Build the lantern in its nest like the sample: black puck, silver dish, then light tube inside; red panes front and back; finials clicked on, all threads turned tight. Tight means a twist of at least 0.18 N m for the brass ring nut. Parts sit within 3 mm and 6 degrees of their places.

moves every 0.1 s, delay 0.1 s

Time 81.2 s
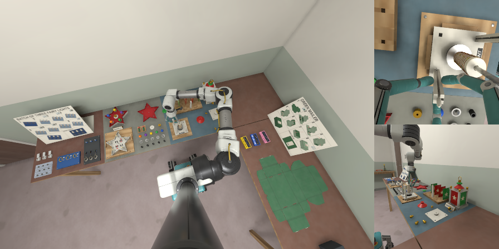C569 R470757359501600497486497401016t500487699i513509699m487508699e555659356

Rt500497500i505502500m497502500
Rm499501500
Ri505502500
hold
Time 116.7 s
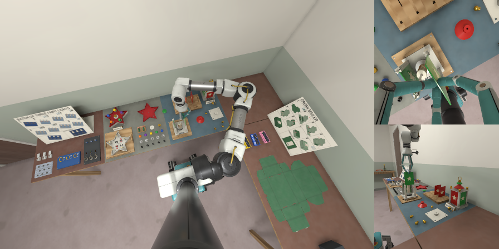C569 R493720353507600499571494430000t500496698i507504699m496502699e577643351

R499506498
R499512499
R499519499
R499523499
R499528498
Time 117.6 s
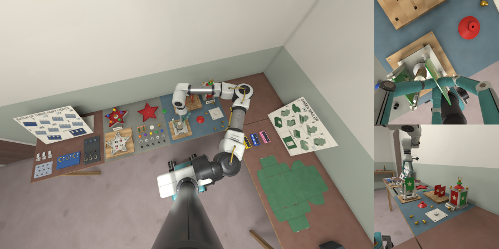C569 R493734353507600499571494430000t500496698i507504699m496502699e576648352

R499534498
R499531498
R499525499
R500516498
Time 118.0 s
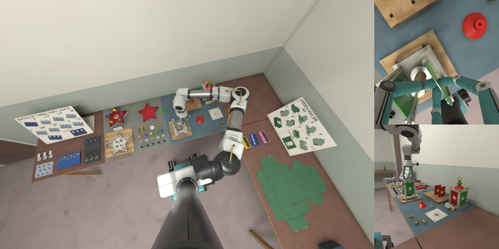C569 R493747353507600499571494430000t500496698i507504699m496502699e575655352

hold
hold
hold
Rt500514495i480489491m520489490
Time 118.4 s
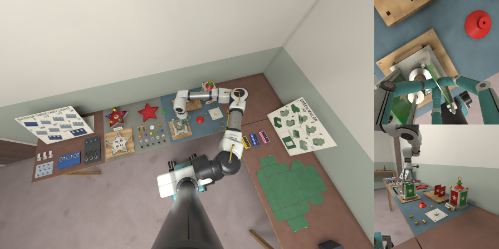C569 R493751353507600499571495430000t500496698i507504699m496502699e574657352

Rt500504498i491495495m508495495
Rt500492501i503502500m495503500
Rt500488502i507504501m490506501
Ri508505502
R499499499t500495501i505503501m494504501
hold
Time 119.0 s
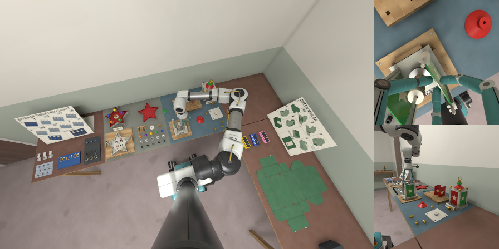C569 R493751353507600499571495430017t500484700i513508699m488507699e575657352

hold
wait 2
R499488499t500498500i501501500m498501500
R500476501
R502462509
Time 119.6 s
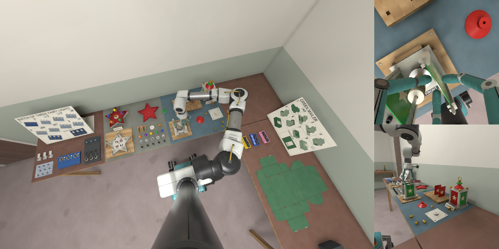C569 R493750353507600499571494430021t500483700i515509700m485509700e575657352

R505456520
R509465538500500501500
R513480553e514490495
R516495562500501502500
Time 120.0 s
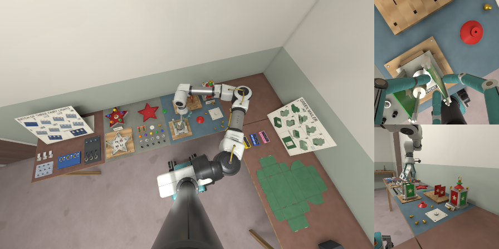C569 R495738360506600499571495430024t500482700i516509700m484509700e577651352

R517502566
R518505566501500502500
R518506567
R518506567502500501500
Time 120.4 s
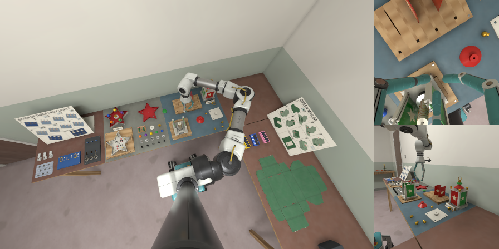C569 R500738382504600498571496429024t500482700i516509700m484509700e579652351

R517506567502500501500
R516505566502500502500
R517506566
R516507562502500502500
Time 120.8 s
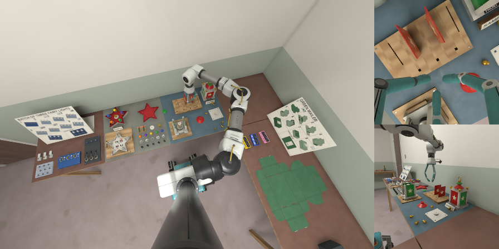C569 R506740405502600499571498429024t500482700i516509700m484509700e575654352

R515510556
R511515540
R506518523
R502514509501501500500
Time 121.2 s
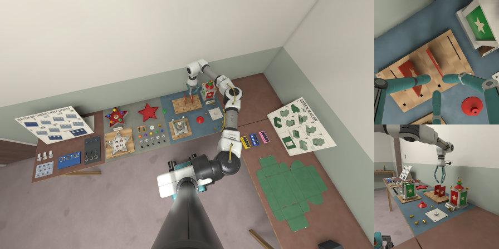C569 R511744424500600499571499429024t500482700i516509700m484509700e565658354

hold
hold
R500499499501500500500
hold
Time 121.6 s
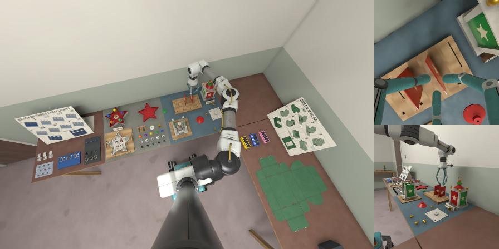C569 R512748427500600500570500429024t500482700i516509700m484509700e563660355

hold
R498508498500499500500
R497517498500498500500
R498523499
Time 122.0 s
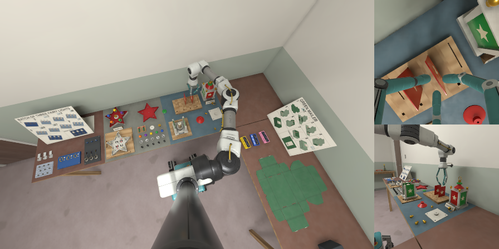C569 R512748427500600500571500429024t500482700i516509700m484509700e563661355

R499522499
R499514499
R499506498
hold
